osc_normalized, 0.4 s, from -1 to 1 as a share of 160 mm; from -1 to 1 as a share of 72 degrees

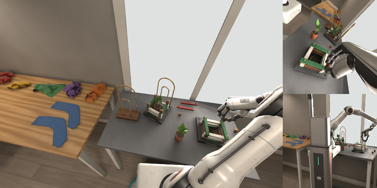R 459 -382 156, 0 1 -100, 38 92 1, 16, tips 22 46 177, 34 82 178, 9 86 178, -15 61 79, -31 60 72. Base. Camera 23 158 792, 71 3 -70, 4 -100 0

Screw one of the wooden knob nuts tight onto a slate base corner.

[-0.001, -0.002, -0.070, 0.000, 0.000, 0.000, 0.98, 0.000, 0.000, 0.000, 0.000, 0.000, 0.000, 0.000, 0.000, 0.000, 0.000, 0.000, 0.000, 0.000, 0.000, 0.000, 0.000, 0.000, 0.000]
